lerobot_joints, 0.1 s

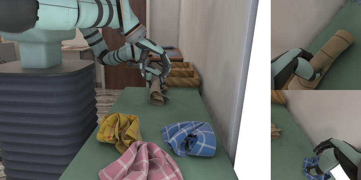R joints 51 62 -55 126 67 -87 89, 447 -174 160, 0 0 -100, 98 20 0, 43, tips 12 11 104, 18 67 105, 3 67 105. L joints 20 22 -38 111 29 -96 75, 440 104 32, 4 0 -100, -100 5 -4, 15, tips 14 -29 103, 18 -58 104, 3 -56 104. Torso joints 312. Base. Camera 482 -786 297, -14 95 -29, 99 14 -1
{"right_j1.pos": 51.2, "right_j2.pos": 62.4, "right_j3.pos": -55.1, "right_j4.pos": 125.8, "right_j5.pos": 66.6, "right_j6.pos": -86.9, "right_j7.pos": 88.6, "right_grip.pos": 54, "right_thumb_x.pos": 12.1, "right_thumb_y.pos": 11.3, "right_thumb_z.pos": 104.2, "right_index_x.pos": 18.0, "right_index_y.pos": 67.1, "right_index_z.pos": 105.1, "right_middle_x.pos": 3.3, "right_middle_y.pos": 67.4, "right_middle_z.pos": 104.9, "left_j1.pos": 20.0, "left_j2.pos": 22.1, "left_j3.pos": -37.9, "left_j4.pos": 110.9, "left_j5.pos": 28.9, "left_j6.pos": -95.6, "left_j7.pos": 74.7, "left_grip.pos": 19, "left_thumb_x.pos": 14.2, "left_thumb_y.pos": -29.5, "left_thumb_z.pos": 102.6, "left_index_x.pos": 17.6, "left_index_y.pos": -58.0, "left_index_z.pos": 104.3, "left_middle_x.pos": 3.4, "left_middle_y.pos": -56.5, "left_middle_z.pos": 104.4, "t1.pos": 311.5, "forward.pos": 0.0, "left.pos": 0.0, "turn_left.pos": 0.0}

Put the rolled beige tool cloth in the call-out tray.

{"right_j1.pos": 51.1, "right_j2.pos": 62.4, "right_j3.pos": -55.1, "right_j4.pos": 125.9, "right_j5.pos": 66.5, "right_j6.pos": -86.9, "right_j7.pos": 88.6, "right_grip.pos": 54, "right_thumb_x.pos": 12.3, "right_thumb_y.pos": 11.0, "right_thumb_z.pos": 104.2, "right_index_x.pos": 18.0, "right_index_y.pos": 66.8, "right_index_z.pos": 105.1, "right_middle_x.pos": 3.4, "right_middle_y.pos": 66.9, "right_middle_z.pos": 104.9, "left_j1.pos": 20.5, "left_j2.pos": 21.4, "left_j3.pos": -36.7, "left_j4.pos": 111.5, "left_j5.pos": 31.4, "left_j6.pos": -98.3, "left_j7.pos": 74.6, "left_grip.pos": 0, "left_thumb_x.pos": 14.2, "left_thumb_y.pos": -41.5, "left_thumb_z.pos": 98.6, "left_index_x.pos": 17.6, "left_index_y.pos": -51.0, "left_index_z.pos": 102.3, "left_middle_x.pos": 3.8, "left_middle_y.pos": -50.2, "left_middle_z.pos": 103.1, "t1.pos": 311.7, "forward.pos": 0.1, "left.pos": 0.0, "turn_left.pos": 0.0}
